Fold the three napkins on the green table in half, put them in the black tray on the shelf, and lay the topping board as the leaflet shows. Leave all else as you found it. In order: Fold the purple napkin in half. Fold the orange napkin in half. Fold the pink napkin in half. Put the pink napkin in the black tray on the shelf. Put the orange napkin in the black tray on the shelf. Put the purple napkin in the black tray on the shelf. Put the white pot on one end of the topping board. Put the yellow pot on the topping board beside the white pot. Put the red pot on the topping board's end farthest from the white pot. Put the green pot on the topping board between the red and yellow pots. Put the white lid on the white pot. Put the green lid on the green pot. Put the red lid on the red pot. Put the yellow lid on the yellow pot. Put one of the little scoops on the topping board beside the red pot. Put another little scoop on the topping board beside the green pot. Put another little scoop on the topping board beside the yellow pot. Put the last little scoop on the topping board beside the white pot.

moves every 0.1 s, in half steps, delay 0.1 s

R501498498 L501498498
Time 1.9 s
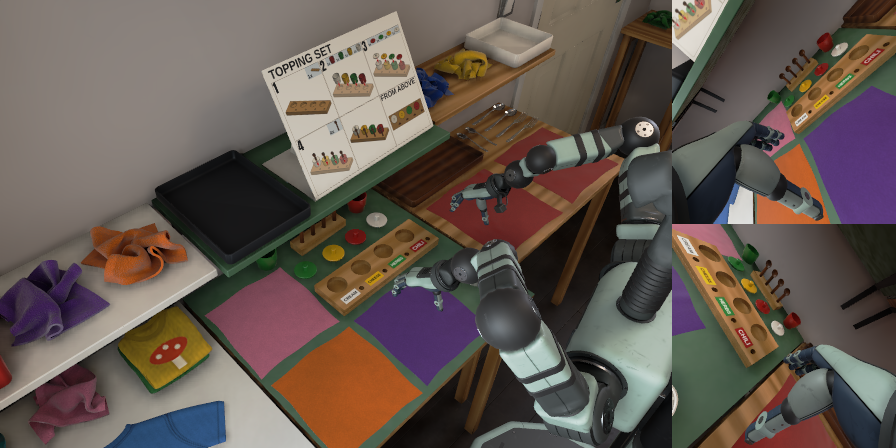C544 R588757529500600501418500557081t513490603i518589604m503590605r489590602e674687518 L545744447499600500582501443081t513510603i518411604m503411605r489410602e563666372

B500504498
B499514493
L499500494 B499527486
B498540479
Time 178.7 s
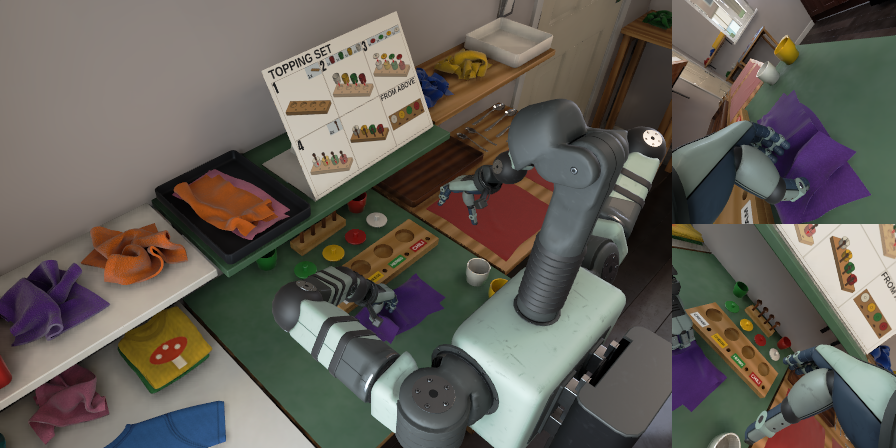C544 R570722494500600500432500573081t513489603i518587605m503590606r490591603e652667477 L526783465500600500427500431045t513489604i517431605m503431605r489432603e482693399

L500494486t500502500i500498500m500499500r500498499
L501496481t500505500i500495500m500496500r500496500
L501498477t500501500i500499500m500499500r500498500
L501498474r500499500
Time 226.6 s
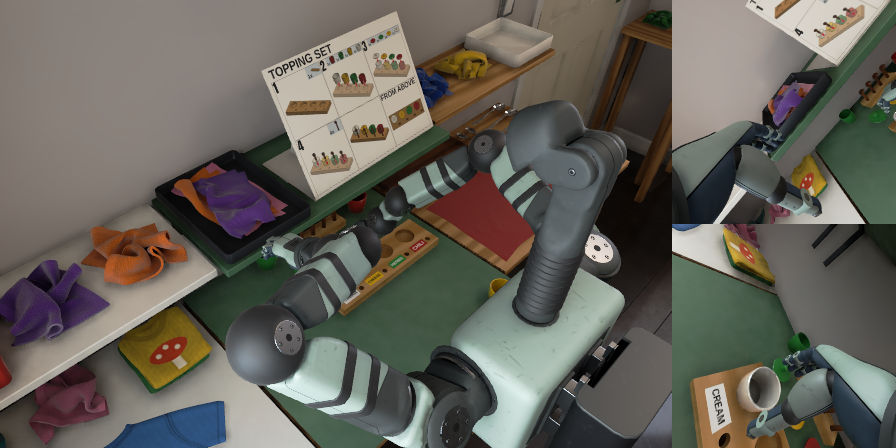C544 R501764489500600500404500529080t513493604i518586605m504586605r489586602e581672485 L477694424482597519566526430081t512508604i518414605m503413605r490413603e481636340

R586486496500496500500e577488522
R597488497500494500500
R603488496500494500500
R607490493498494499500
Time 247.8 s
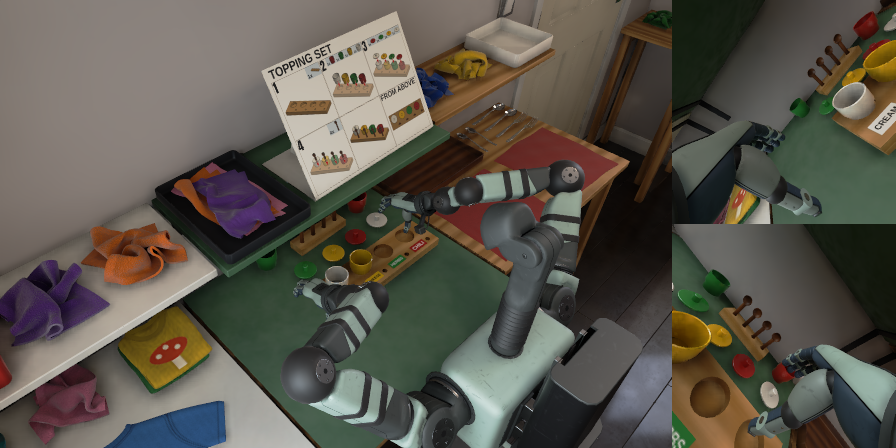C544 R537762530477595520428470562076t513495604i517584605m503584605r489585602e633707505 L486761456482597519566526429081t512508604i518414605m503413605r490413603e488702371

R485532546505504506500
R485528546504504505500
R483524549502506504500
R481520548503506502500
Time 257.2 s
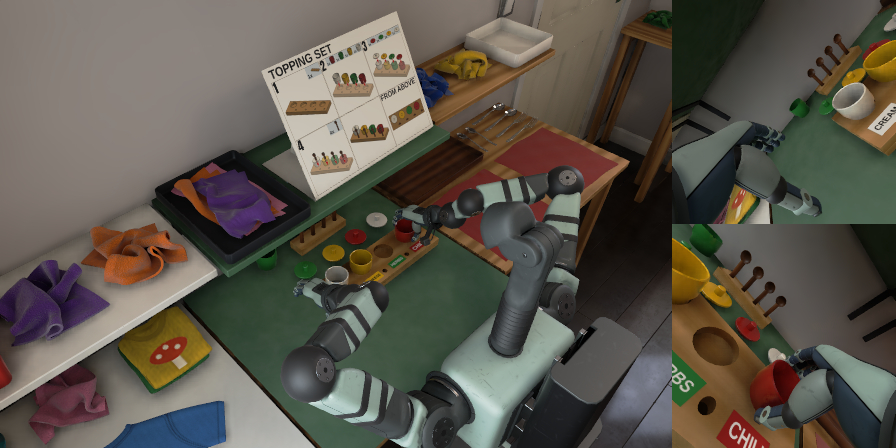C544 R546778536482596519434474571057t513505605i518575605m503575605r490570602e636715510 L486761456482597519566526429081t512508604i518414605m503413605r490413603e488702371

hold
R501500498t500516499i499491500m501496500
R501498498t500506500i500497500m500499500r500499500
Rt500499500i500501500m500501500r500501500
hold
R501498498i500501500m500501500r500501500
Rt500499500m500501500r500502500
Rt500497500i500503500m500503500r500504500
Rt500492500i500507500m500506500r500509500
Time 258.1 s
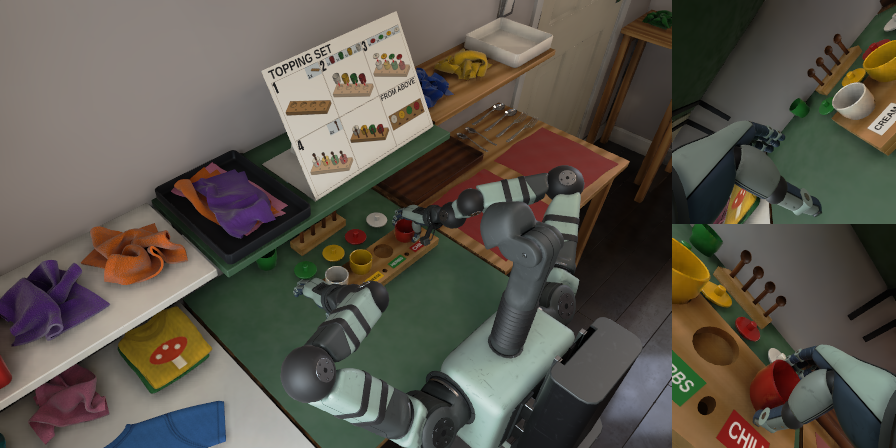C544 R546778536482597519434474571062t512503604i518577605m503577605r489572603e636715510 L486761456482597519566526429081t512508604i518414605m503413605r490413603e488702371

R501496498t500498500i500502500m500502500r500505500 L499500502t500499500m500501500
R501484498t500497500i500502500m500503500r500506500 L488506518503502502500
R502472497t500498500i500502500m500503500r500505500 L474512541507504505500t500499501i500501501m500502500r499501500
R502466497t500496500m500504500r500506500 L466518552508504506500m500501500
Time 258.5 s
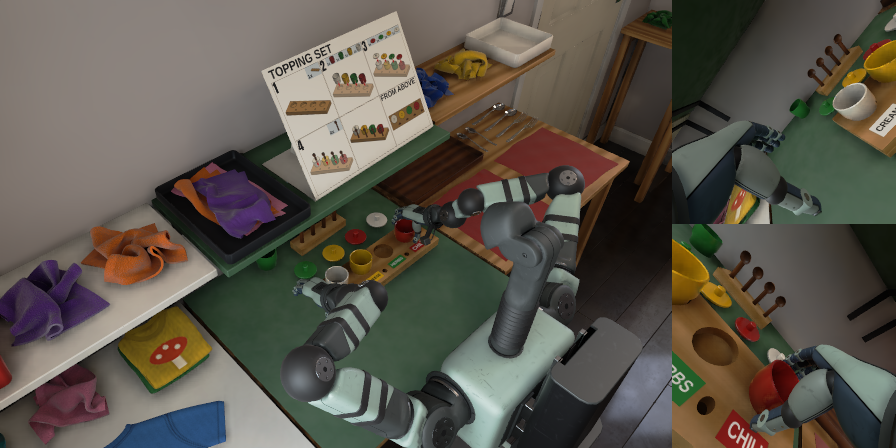C544 R547777536482596519434474571070t512498605i518581605m503581605r489579603e637715509 L485761457482596520565527429081t513507604i518414605m503413605r490413603e487702372

R502468497t500499500i500501500m500501500r500502499 L465518554508504506500t500499501m500501500r500502500
R501472498t500499500r500501499 L465516554508504506500i500501500m500501500
R501472498t500501500i500498500 L465516554r500500499
R503476502t500502500r500499500 L466518557503502502500t500497501r500500499
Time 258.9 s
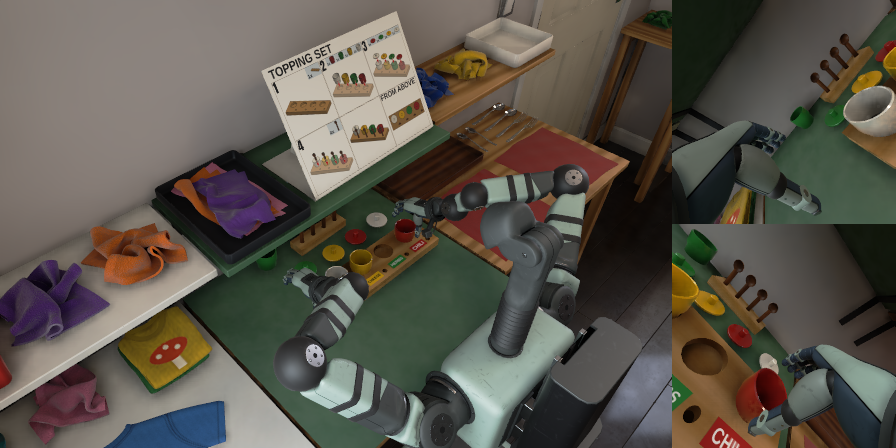C544 R547771536482596519434474571076t512495605i518583605m503584605r489583602e638712507 L477765469479594525562533428079t513507604i518415606m503415605r490415603e484707379

R505476506t500508501i500495501m500498500r500497500 L465520558502504501500t500493501i500503501m500502500e485528543
R510478514t500502500i500498500 L465520561t500500499i500501500m500501500e487530544
R515478520t500501500i500498500m500499500r500496500 L465520561502502501500t500502499r500501500
R519480525t500506500i500496500m500498500 L465520561502502501500t500501500i500501500m500501500
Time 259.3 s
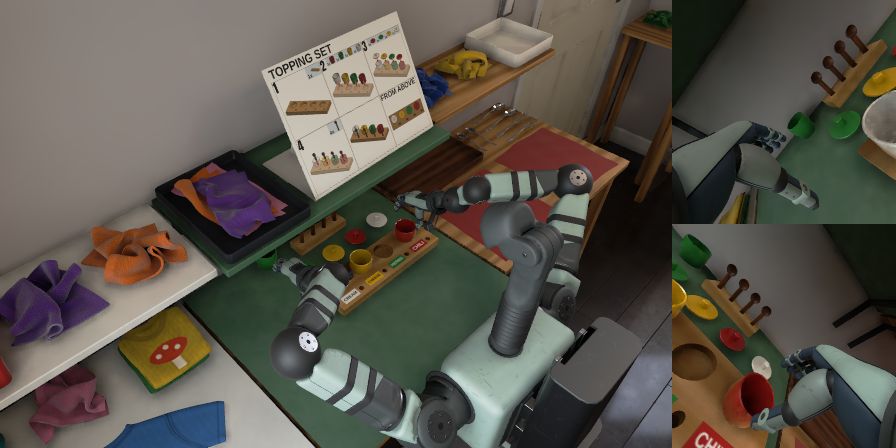C544 R548766537482596519434474571068t512500605i518579606m503582605r489581602e640712506 L469769482479594526560534427073t513502605i517417606m503416605r490415602e481712388

R520482528t500500499i500498500m500498500r500497500 L465518561t500502500i500499500m500501500
R518488530t500503500i500497500m500495500r500497500 L466514559502502501500m499500500
R517492529t500502500i500497500m500495500r500496500 L466510557500504500500t500501500m500499500
R515494527499500497500t500504500i500497500m500495500r500496500 L465504554
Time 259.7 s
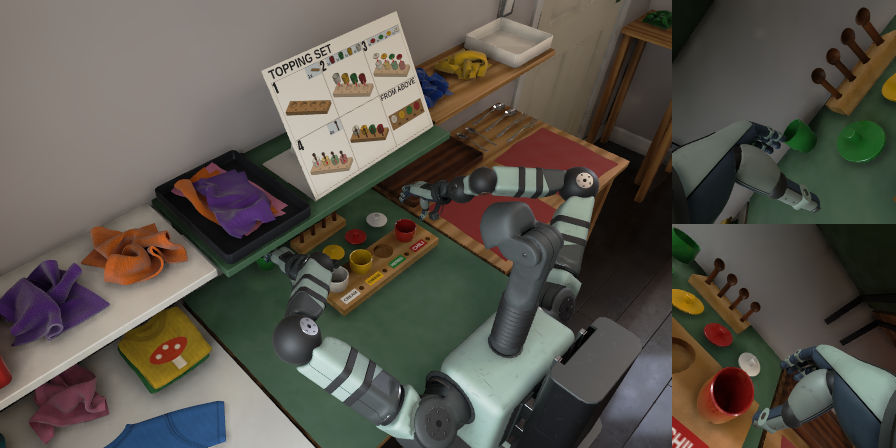C544 R552762544482596519434474571064t512502605i518576605m503580605r489578602e644714506 L462773496478594527559534427076t513505605i518416606m503417605r490416602e481716399

R515496525i500496500m500495500r500496500 L466500549498502499500m501500500
R513498524498500499500t500503500i500496500m500495500r500496500 L468498546497502498500t500497501i500501500m500501500
R513498524497500498500t500501500i500499500m500499500r500496500e500512507 L468498543495502497500t500501500i500500499
R512498525496500495500t500508500i500496500m500498500r500496500 L468498543493500495500t500498500i500501500
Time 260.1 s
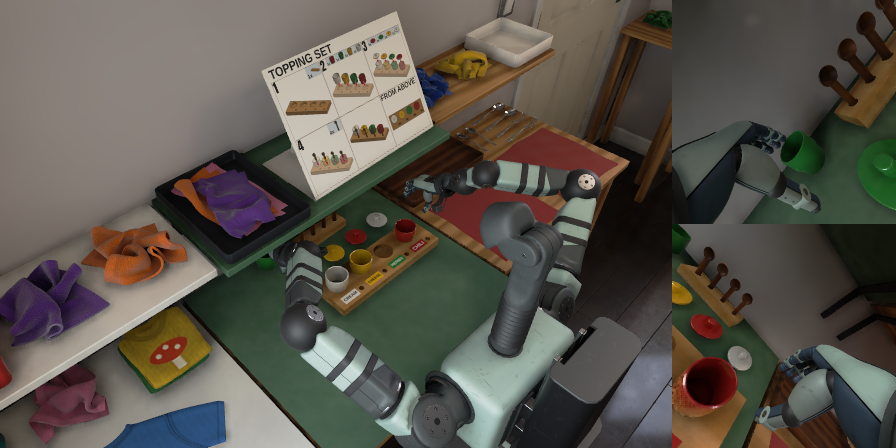C544 R555762550483597518434475571054t513506605i518572605m503573605r489573602e646716506 L454774507480595525558532425076t513505605i518416606m504416605r490416602e484720409

R510498524496500495500t500501500i500498500m500497500r500498500 L470500540495500494500t500492501i500504501m500503500
R507498515t500503500i500497500m500495500r500498500 L481498524t500500499i501500500m500499500
Rt500506500i500496500m500497500 L493496507498500499500i500499500m500499500
R501498496500500500500t500500499i500499500m500499500 L499496497500500500500t500505499
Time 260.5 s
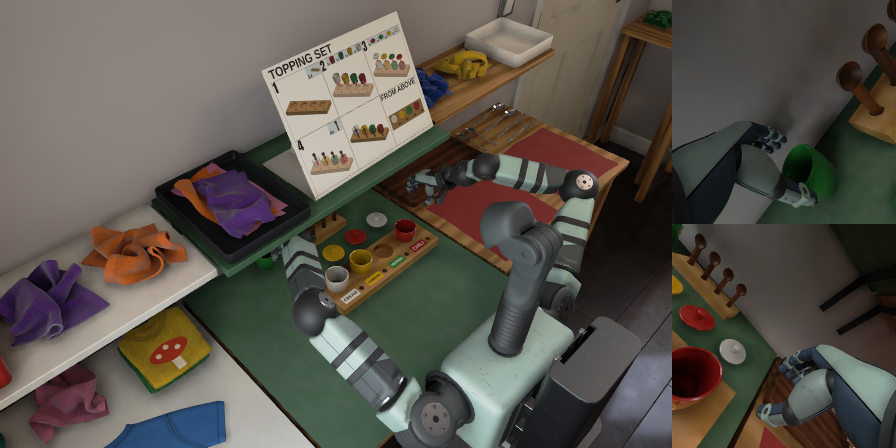C544 R557762555486598515433479571048t513509605i518569605m503570605r489569602e645717507 L449775516484597521559526423069t513500605i518419606m503418605r490416602e488724419

R499498497t500502500i500498500m500498500
Rt500498500i500501500m500499500
L499500497
L499508497
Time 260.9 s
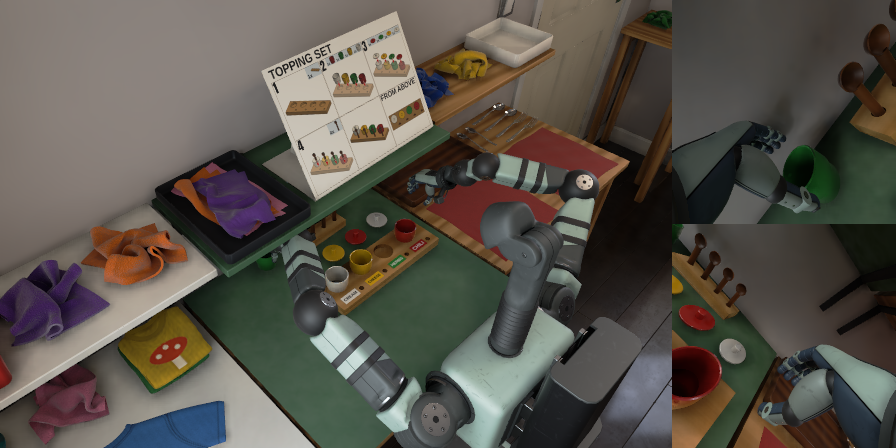C544 R557762555486598515433479571043t513511605i518567606m503568605r489569602e645717507 L449774516484597521559526423076t513505604i518416606m503417605r490416602e488724419

L499516497
L499520497
L499522497
L499522497
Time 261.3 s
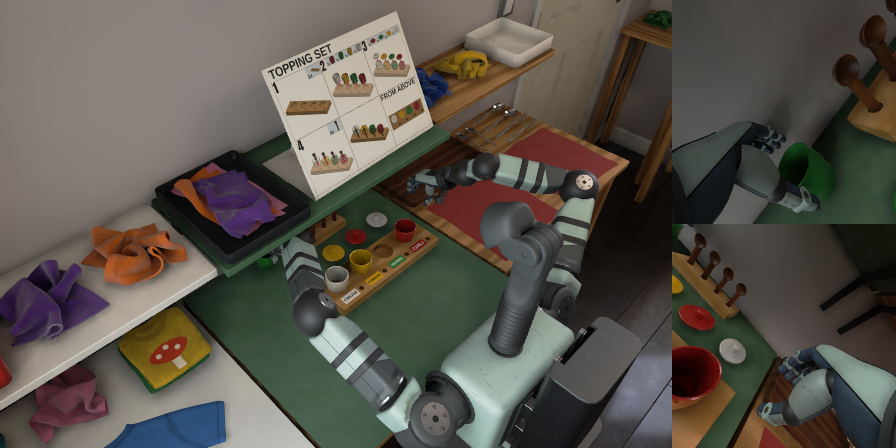C544 R557762555486598515433479571044t512511605i518568605m503568605r489569602e645717507 L448777516484597521559526423076t513505604i518416606m503417605r490416602e488726420

L499520497
L499512497
hold
hold
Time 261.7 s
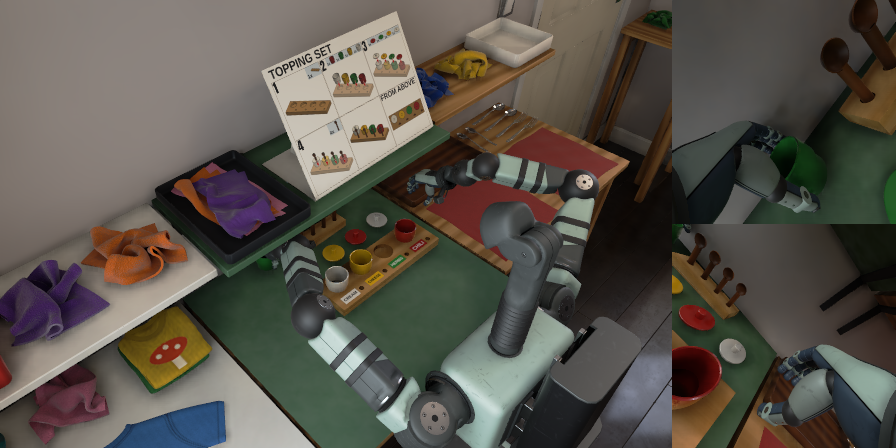C544 R557762555486598515433479571044t512511605i518568605m503568605r489569602e645717507 L448782516484597521559526423076t513505604i518416606m503417605r490416602e487727420

L502498497
Lt500499500m500501500r500503501
Lt500495500i500504500m500505500r500506501
Lt500492500i500507500m500508500r500509500
Lt500490500i500510500m500511500r500511500
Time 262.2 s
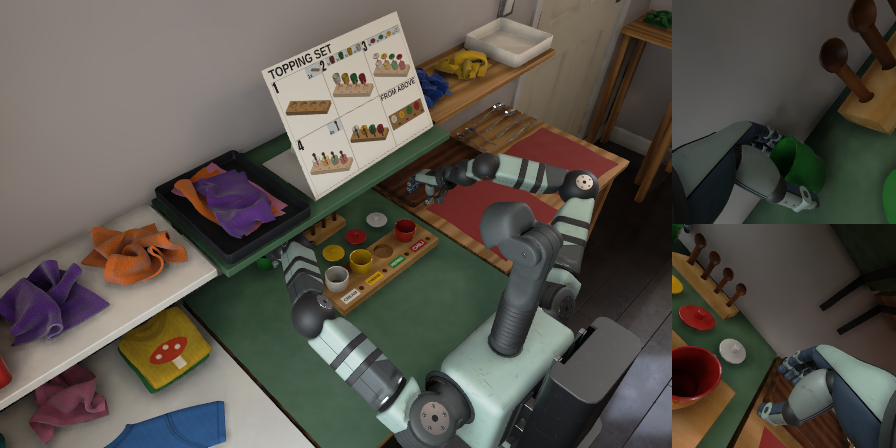C544 R557762555486598515433479571044t512511605i518568605m503568605r489569602e645717507 L448782516484597521559526423070t513502605i518419606m503419605r490420602e487727420

Lt500490500i500510500m500510500r500509500
Lt500501500i500503500m500501500r500504500
Lt500493500i500501500m500501500
Lt500484500i500504501m500502500r500499500
Lt501477498i500508500m500505499
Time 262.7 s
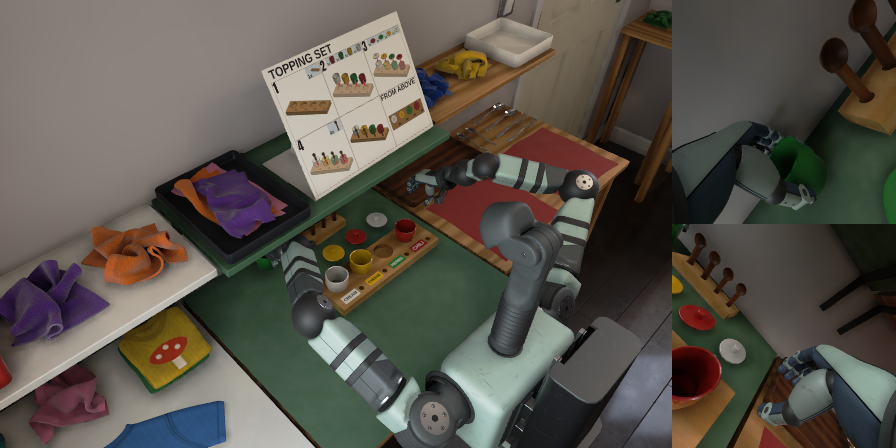C544 R557762555486598515433479571044t512511605i518568605m503568605r489569602e645717507 L448782516484597521559526423060t513498604i518425606m503425605r490429602e487727420

Lt501479499i500509500m500506499
Lt501480498i499512500m500508499r500501500
hold
hold
L501490496
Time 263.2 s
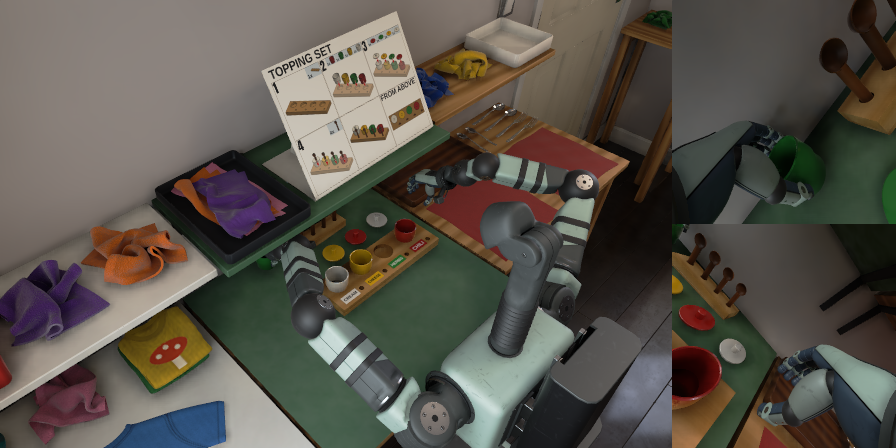C544 R557762555486598515433479571044t512511605i518568605m503568605r489569602e645717507 L448782516484597521559526423057t513495605i517425606m503425605r490429602e487727420

L503482492502500501500
L505478489503500502500
L510478485e491494484
L516480477502502501500
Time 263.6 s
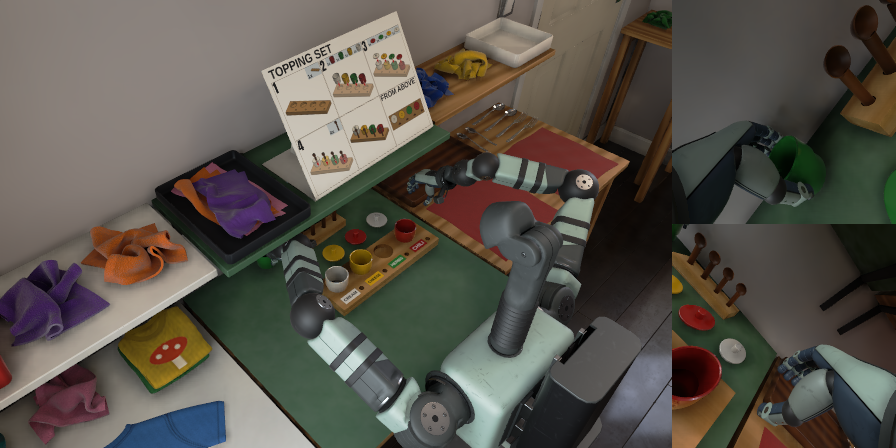C544 R557762555486598515433479571044t512511605i518568605m503568605r489569602e645717507 L449779515484596522558527423057t513495605i517425606m503425605r490429602e487725418

L521482466502502501500
L531482456
L537484446502502501500
L541482444502504501500
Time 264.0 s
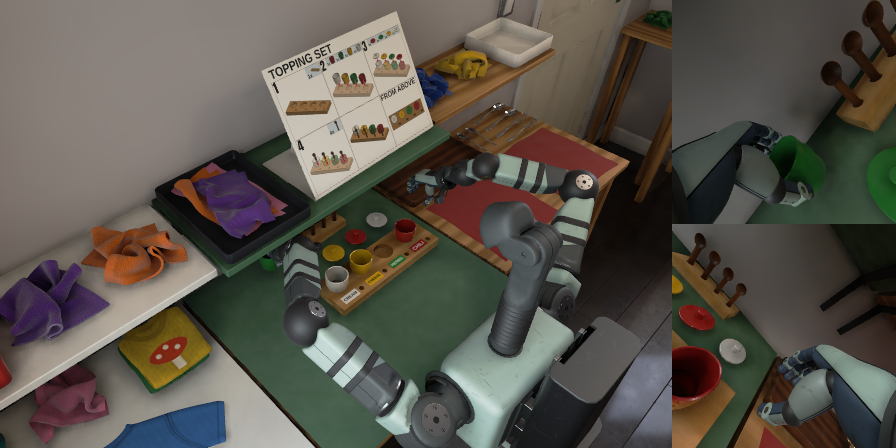C544 R557762555486598515433479571044t512511605i518568605m503568605r489569602e645717507 L454775509483596523557529423057t513495605i517425606m503425605r490429602e484721410

L542480446501504498500
L543474452498506499500
L544466460498506499500
L547458467497506498500
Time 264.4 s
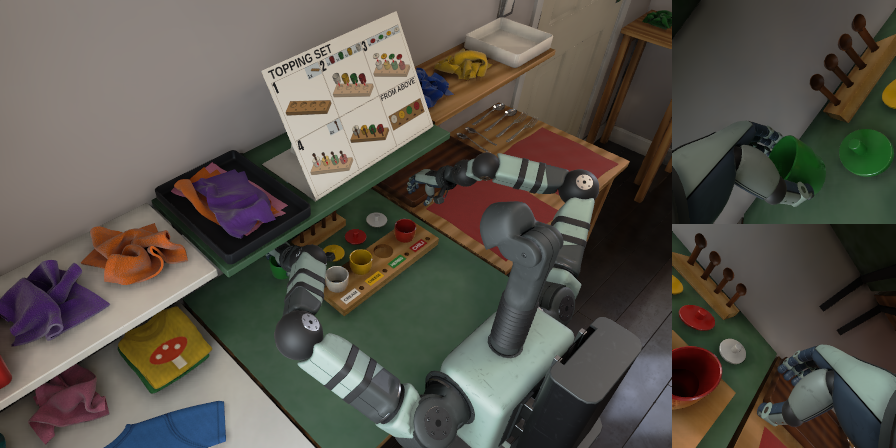C544 R557762555486598515433479571044t512511605i518568605m503568605r489569602e645717507 L462771498483596524555529421057t513495605i517425606m503425605r490429602e482716399

L550456474495508497500
L549460478497510498500
L547470484498510499500e507486490
L552480495498510499500e506492502
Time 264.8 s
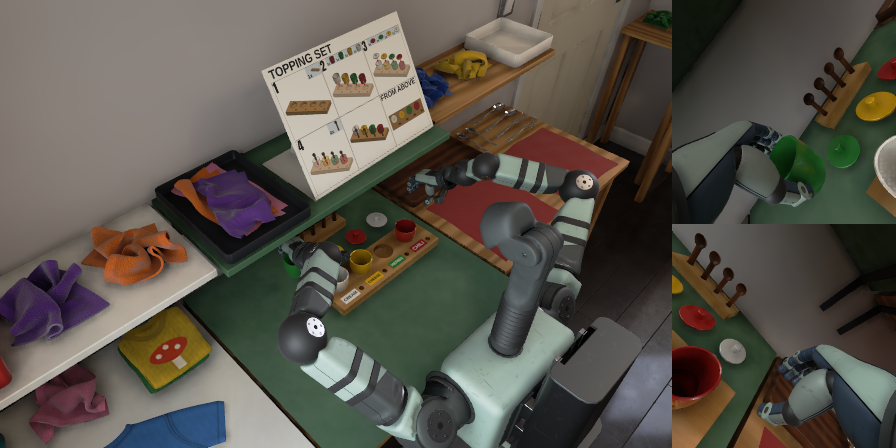C544 R557762555486598515433479571044t512511605i518568605m503568605r489569602e645717507 L473763492486596523550527418057t513495605i517425606m503425605r490429602e484710394

L555490504498510499500
L563494514500510500500
L572494523500512500500
L573494531500512500500
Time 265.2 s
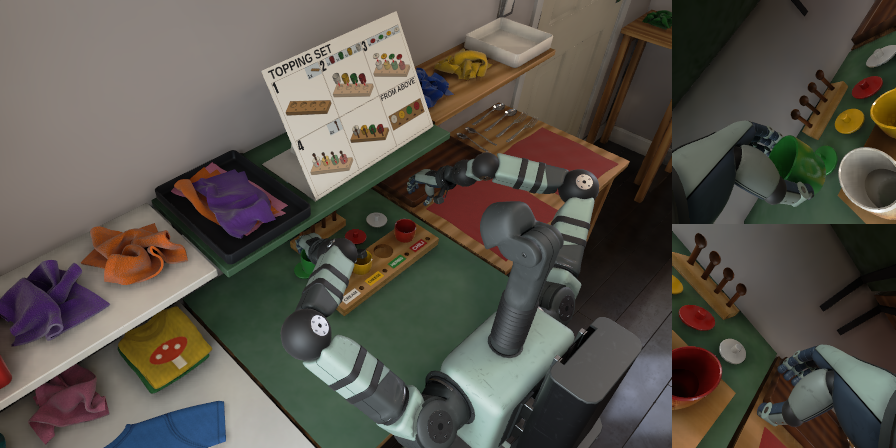C544 R557762555486598515433479571044t512511605i518568605m503568605r489569602e645717507 L485760493488597523544526414057t513495605i517425606m503425605r490429602e486707395

L574496537500512500500
L572496537501510498500
L567498534501508498500
L561498532500508500500
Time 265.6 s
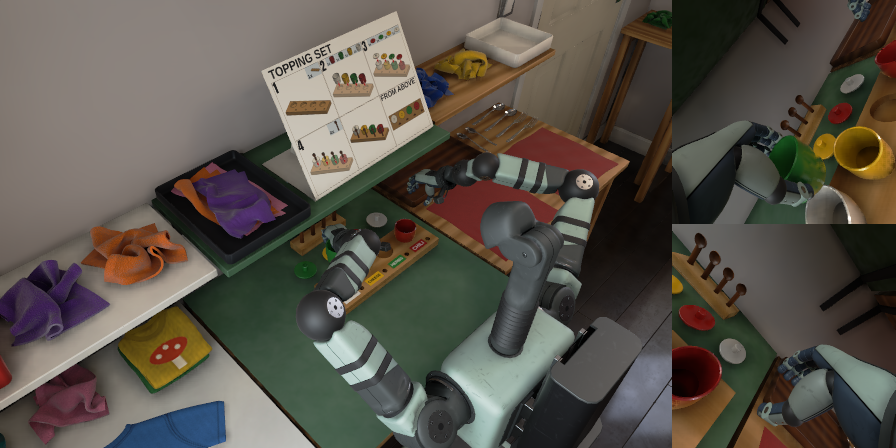C544 R557762555486598515433479571044t512511605i518568605m503568605r489569602e645717507 L501760501490597524537526411057t513495605i517425606m503425605r490429602e493705404

L558500533500508500500e528504544
L557500534502506501500e530506545
L557502534502506501500
L558502535500506500500
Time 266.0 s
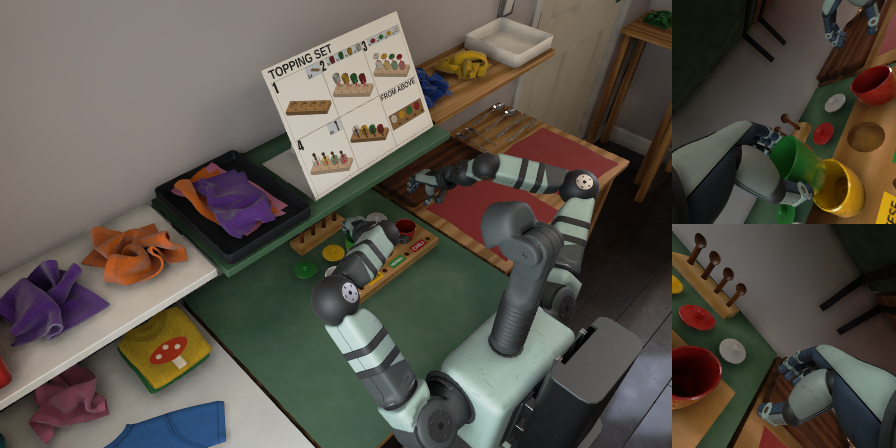C544 R557762555486598515433479571044t512511605i518568605m503568605r489569602e645717507 L513760509491597524532526409057t513495605i517425606m503425605r490429602e499704413

L554504535501506498500
L549506531
L541506526502504501500
L531506519
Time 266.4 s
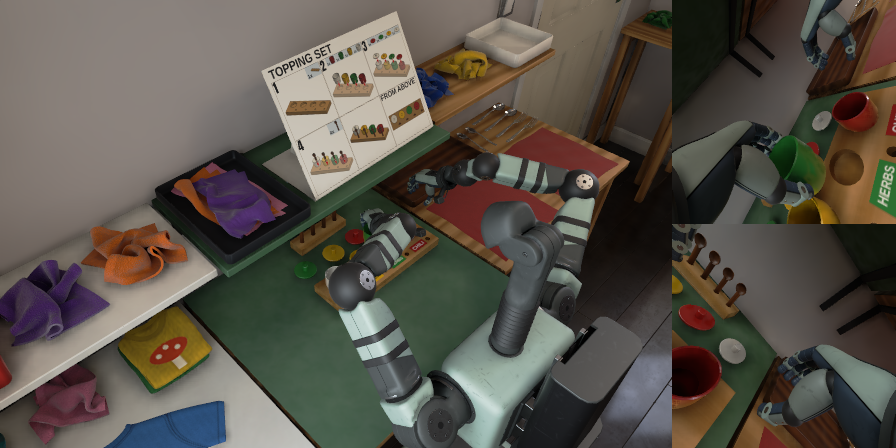C544 R557762555486598515433479571044t512511605i518568605m503568605r489569602e645717507 L525761517493597525529526408057t513495605i517425606m503425605r490429602e507705421

L521508512500502500500
L514512505
L509516501
L506524502
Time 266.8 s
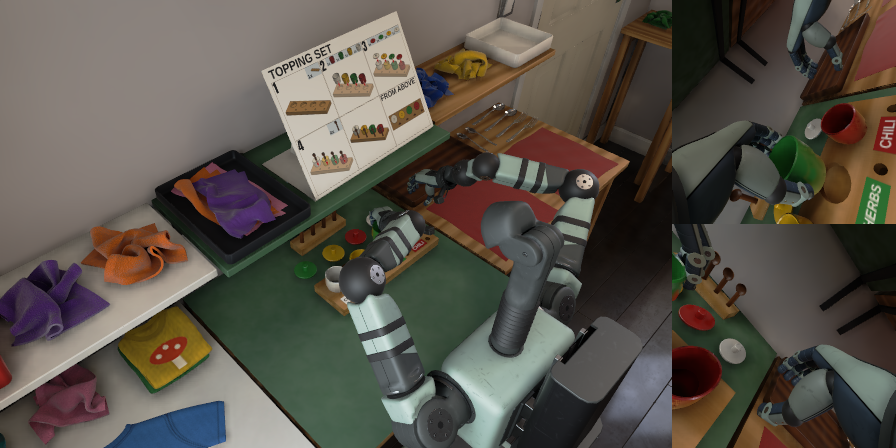C544 R557762555486598515433479571044t512511605i518568605m503568605r489569602e645716507 L530764521493597525527526407057t513495605i517425606m503425605r490429602e512707425

L504530501
L503534499
L501534498
L502522497
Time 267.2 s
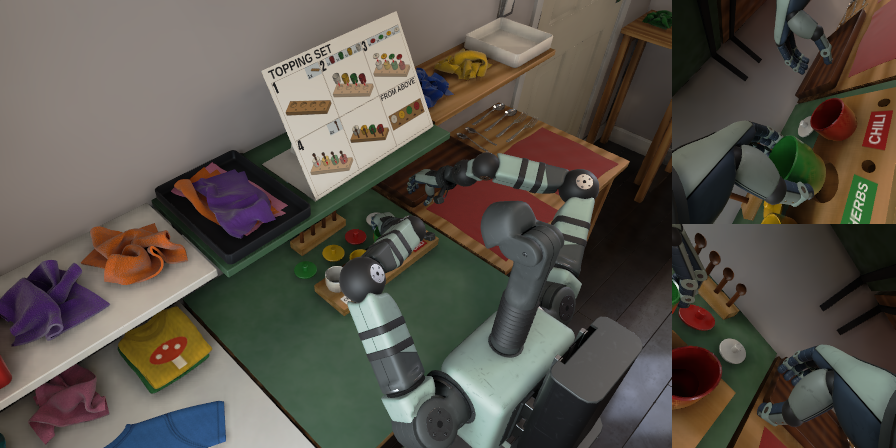C544 R557762555486598515433479571044t512511605i518568605m503568605r489569602e645716507 L531770521493597525527526407057t513495605i517425606m503425605r490429602e512709428

hold
hold
Lt500480498m502508499
hold
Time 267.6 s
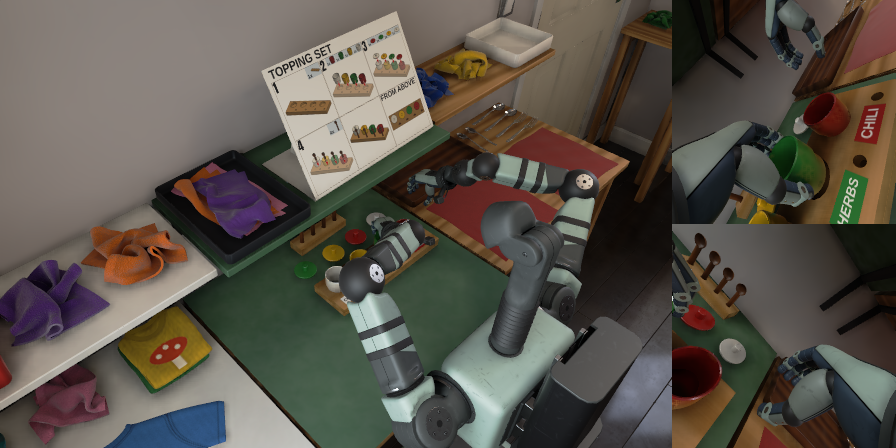C544 R557762555486598515433479571044t512511605i518568605m503568605r489569602e645716507 L532773521493597525527526407057t513495605i517425606m503425605r490429602e511710429

L497500498
L494504498
L497506498
L499506497
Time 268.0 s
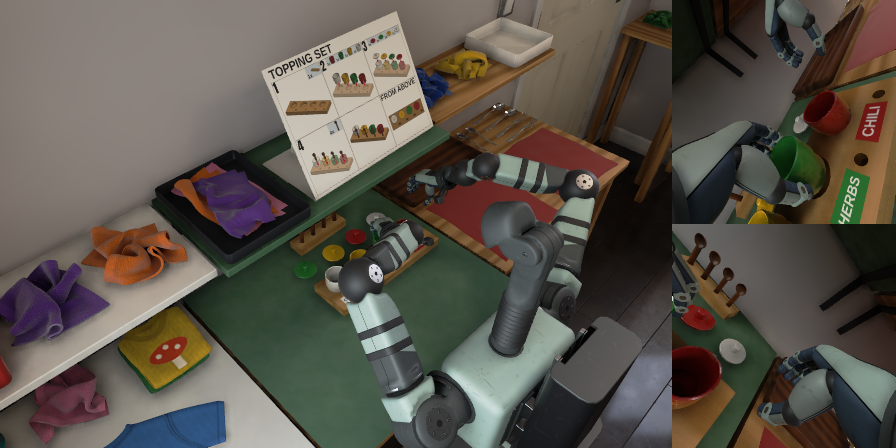C544 R557762555486598515433479571044t512511605i518568605m503568605r489569602e645716507 L531774521493597525527526407057t512495605i518425606m504425605r490429602e511711429

L502506497
L499506497
L499506497e494512505
L499504497
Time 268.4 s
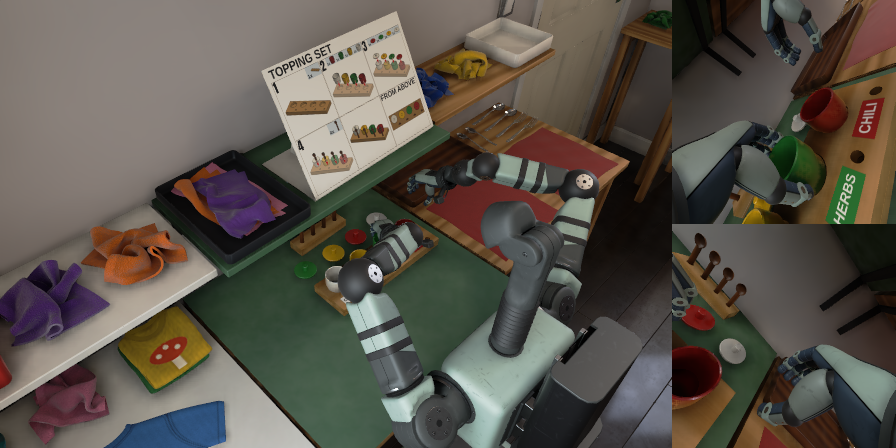C544 R557762555486598515433479571044t512511605i518568605m503568605r489569602e645716507 L531776521493597525527526407057t512495605i518425606m504425605r490429602e511711429

hold
hold
hold
L501504496
L501510496
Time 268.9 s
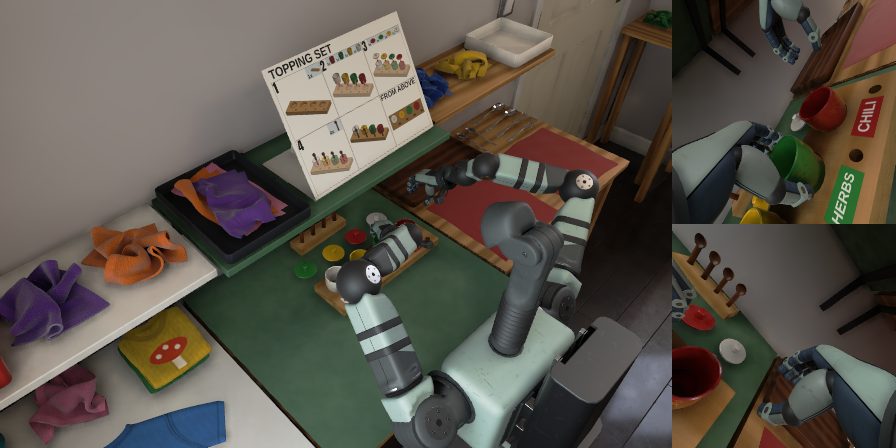C544 R557762555486598515433479571044t512511605i518568605m503568605r489569602e645717507 L531776521493597525527526407057t512495605i518425606m504425605r490429602e510712429

L499512497
L501508498
L502504497
Lt502480498m500508499
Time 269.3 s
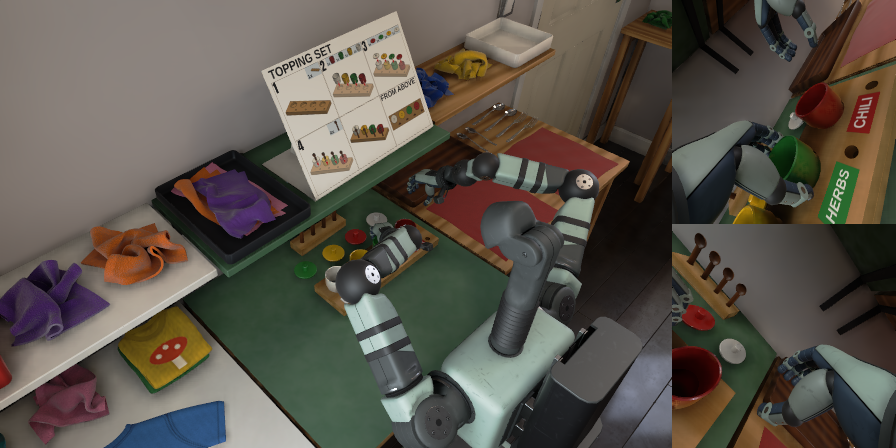C544 R557762555486598515433479571044t512511605i518568605m503568605r489569602e645716507 L531778521493597525527526407057t512495605i518425606m504425605r490429602e510713430

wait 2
L499502497t501490500i500506500m500504500
L499500497t499500500i500501500m501500500
Lt500501500i500499500m500499500r500499500
hold
Lt500501500i500499500m500499500r500498500
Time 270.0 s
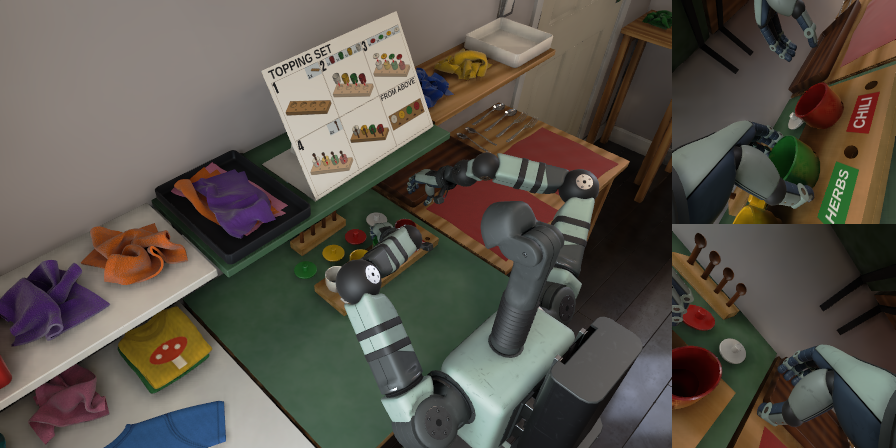C544 R557762555486598515433479571044t512511605i518568605m503568605r489569602e645717507 L531778521493597525527526407060t512496604i518424605m504424605r490429602e510713430

Li500499500m500499500r500498500
Lt500505500i500495500m501495500r500494500
Lt500509500i500492500m500492500r500489500
Lt501508500r500489500
L499490497t501501500i500499500m500499500r500496500
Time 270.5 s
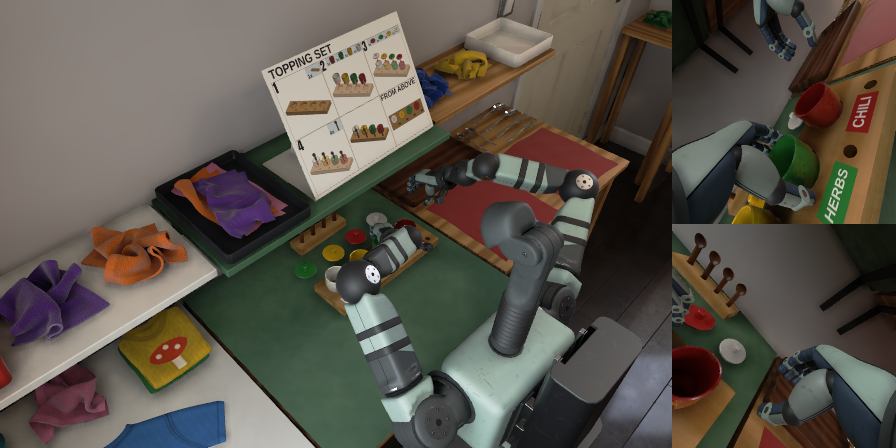C544 R557762555486598515433479571044t512511605i518568605m503568605r489569602e645717507 L531779521493597525527526407071t512502605i518417606m504419605r489422602e510713430

L499476497t501501500i500499500m500499500r500497500
R498500496 L499462497i500501500m499500500r500499500
R495500497 L501460496t500501500
R494502498 L501462496
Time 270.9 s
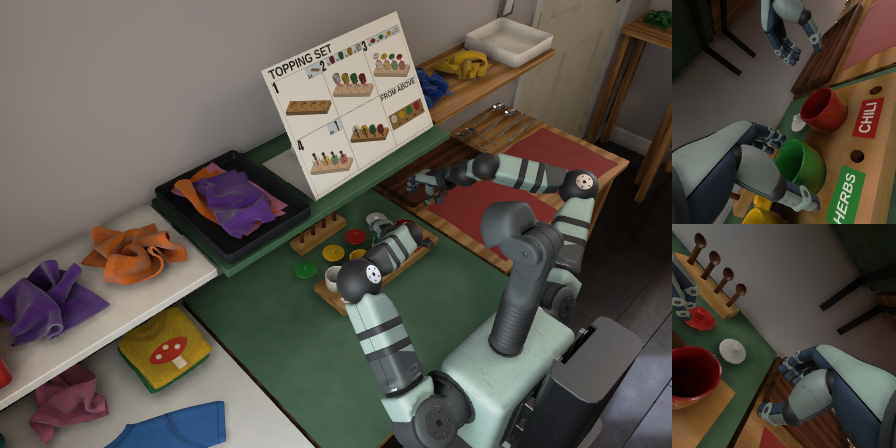C544 R557762555486598515433479571044t512511605i518568605m503568605r489569602e645716507 L531774521493597525527526407078t513505605i518415605m504416605r489416603e510711429

R494504498 L501466496t500495501i500501500m500502500
R489506498 L498468492t500499500i499500500m501501500
R484508499 L494468481500498500500t500499500i500501500r500502500
R476510503500498500500t500501500r500499500 L487470466500494500500t500495501i500504501m500502500r500504500
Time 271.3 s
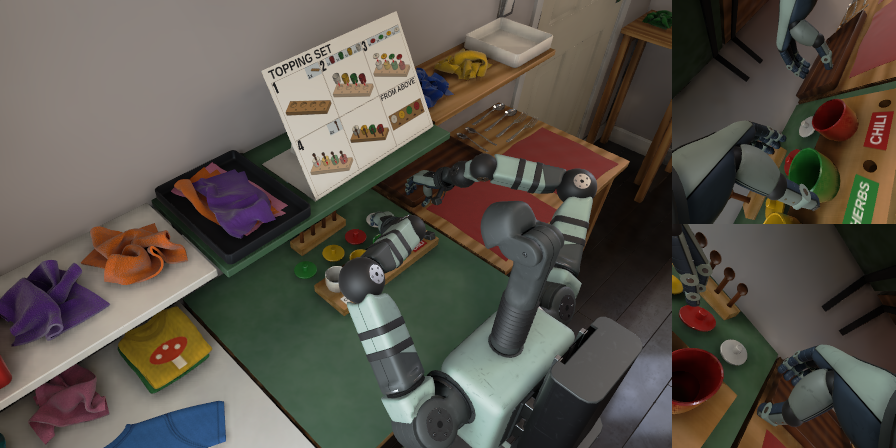C544 R555763555486598515433479571044t512511605i518568605m503568605r489569602e643716508 L531767521493597525527526407074t513503605i518416606m503417605r489416603e511708426

R469514506500496500500 L478472451500492500500t500499500i500502500r500501500
R464518507500496500500i500499500m500499500 L468474437500490500500t500497499i500503499m500505500r500503500
R461520507502496501500 L460476428500488500500i500502499r500503500e466480450
R461520507502496501500 L457480424500486500500t500498499i500503499m500505500r500504500e466484447
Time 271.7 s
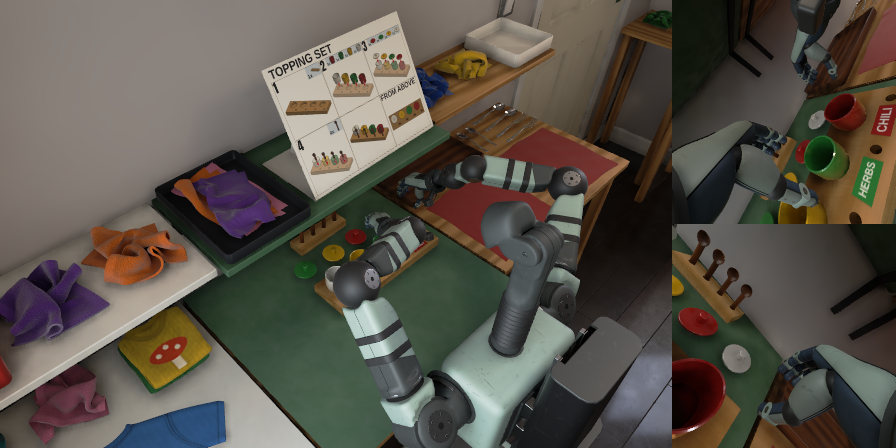C544 R549767556486598514432480570044t513511605i518568605m503568605r489568602e637716510 L526761511491596525532526409069t513501605i518420606m503419605r489418603e508703419

R464520507500496500500 L457486424500486500500t500499500i500501500m500501500r500504500e469486447
R468518504500496500500t500501500i500499500r500499500 L458490427500488500500t500493501i500505501m500503500r500504500e469488447
R472514502 L458496430498488499500t500497500i500503500r500501500e470494448
R474514502500498500500m500499500 L458498434498488499500t500496500i500503500m500501500r500503500e472498449
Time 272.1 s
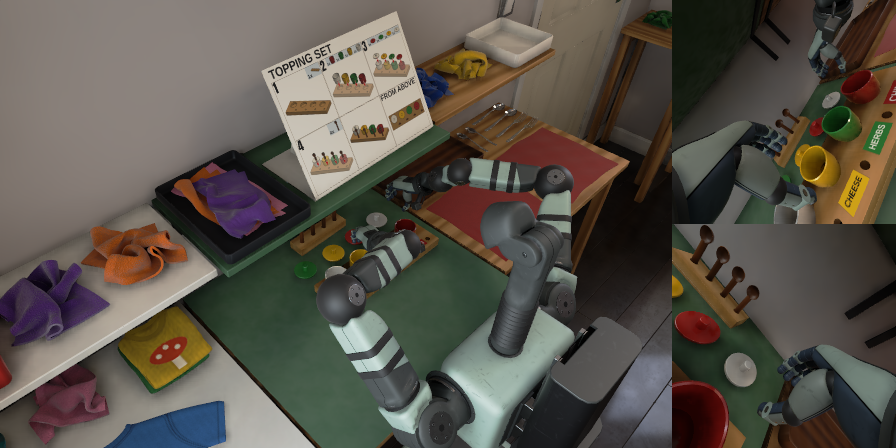C544 R541771558485598514429480568043t513512605i518567606m503567605r489568602e630716512 L517758496489596524541527413063t513498605i518423605m503423605r490423602e501699407

R476514500498498499500 L455500435499490502500t500502500i500499500m500501500r500500499e472500449
R477512499498498499500r500499500 L455500435499490502500t500499500i500502500m500503500r500503500
R477512499499498497500t500501500i500499500 L453500434498490499500t500497500m500501500
R478512500498498496500 L455498432500490500500t500501500i500499500r500501500
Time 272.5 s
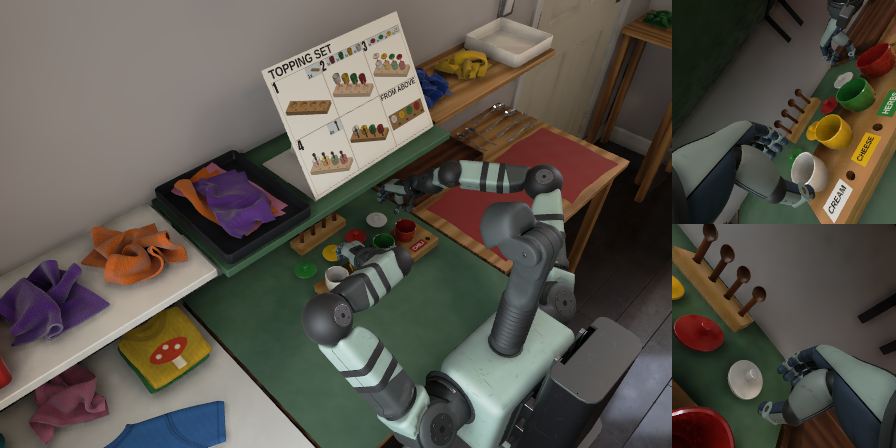C544 R535775559486598513428481567041t513512605i518566606m503566605r489567602e624717513 L508758482487596523547526416058t513496605i518425605m503425605r490425602e495699395

R480512498498498496500m500499500 L451498430500490500500t500499500i500502500m500503500r500503500
R482510497497498498500 L449498433500490500500i501500500m500501500r500503500
R482510497495498497500t500501500r500499500 L449500433498490499500t500494500i500504500m500501500r500503500e469526435
R482508497496500495500i500499500 L446500431500490500500t500501500i500501500m500501500r500501500
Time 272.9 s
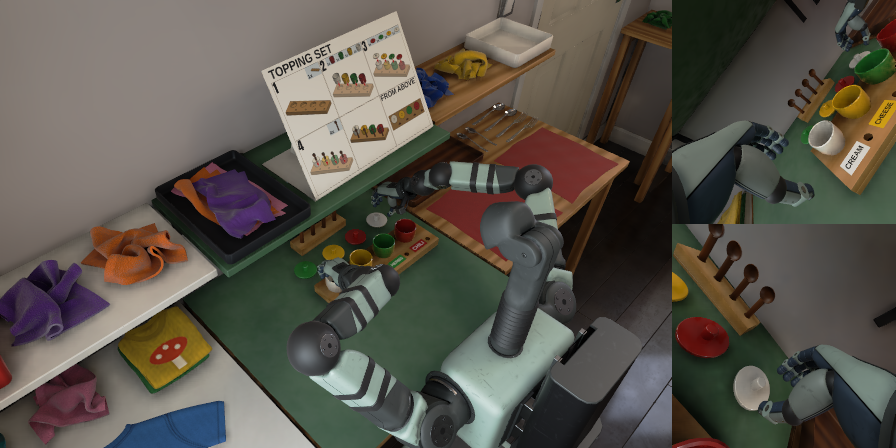C544 R531777559488599511427484566040t513513605i517566606m503565605r489566602e618717513 L497758468486596522554527420055t513495605i518427605m503428605r490428602e489701380

R483508496496500495500 L444500430500490500500t500498500i500504500m500504500r500502500
R489506495496500495500 L453498441499492502500i500501500m500501500
L476498469t500491500i500504500m500502500
L494498491500498500500t500499500i500502500m500502500
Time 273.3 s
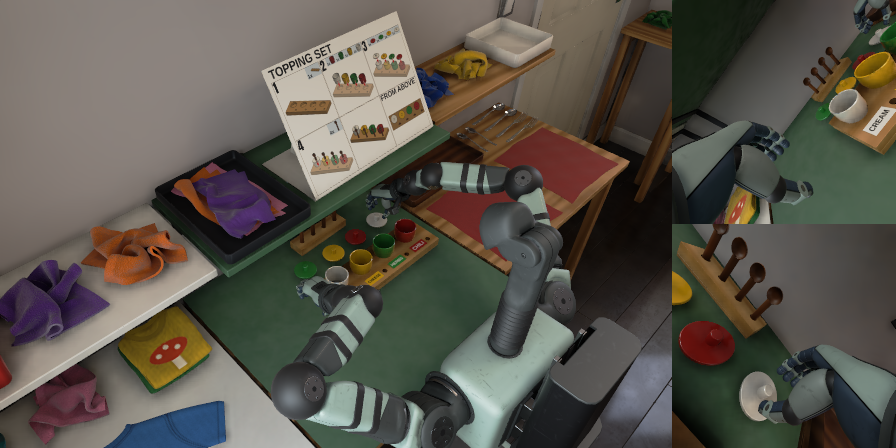C544 R527779558492599508426489566039t513514605i517565606m503565605r489565602e613717513 L485758454484596521559526424050t513492605i518430605m503430605r490431602e484707365

R502500501 Lt500500499i500501500m500501500
Lt500501500m500501500
L501500498m500501500
Rt500501500i500499500m500499500r500499500
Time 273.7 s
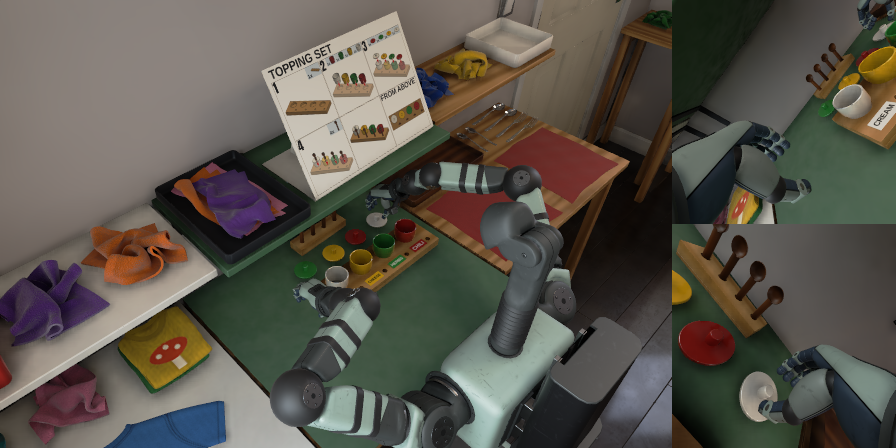C544 R527780558492599507426489567039t513514605i517565606m503565605r489565602e612717513 L485758453484596521560526424046t513490605i518431605m503431605r490431602e484708364

R501504498t500503500i500498500r500498500 Li500501500
R503512499t500501500i500499500r500499500
R502516501t500502500i500498500m500499500r500498500
R500516500t500507499i500495499m500497499r500497500
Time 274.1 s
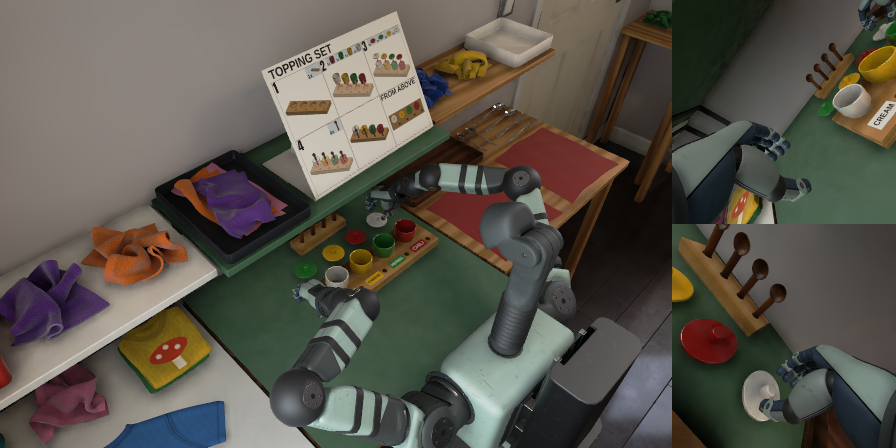C544 R527781558492599507426490567036t513515605i517563606m503564605r490564602e612718513 L484758453484596521560526424045t513489605i518432605m503432605r490431602e484708364

R500516500t500502500i500497500m500497500r500498500
R500516500t500504500i500497500m500498500r500498500
R502512501t500499500i500501500m500499500
Rm500499500
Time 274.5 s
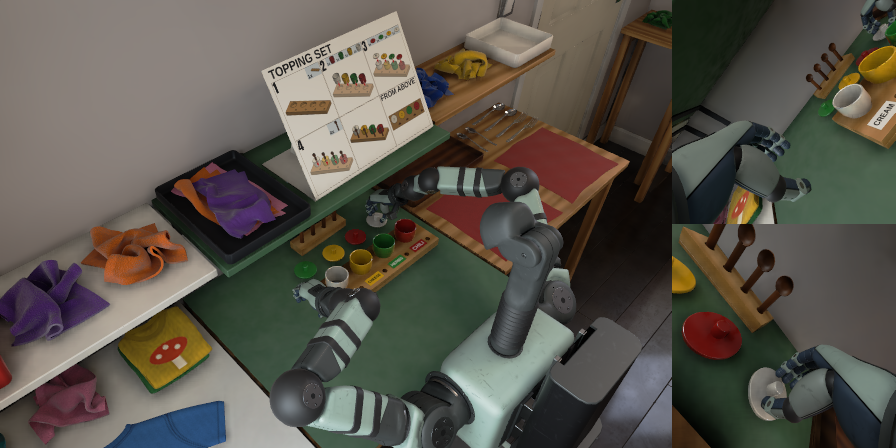C544 R527785559492599507426489567029t513519605i517560605m503562605r490562602e612719514 L484758453484596521560526424045t513489605i518432605m503432605r490431602e484708364

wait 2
Rm500499500r500499500
Rt499503500i500496500m500496500r500496500
Rm500495500r500495500
Rt500504500i500496500m500495500r500495500
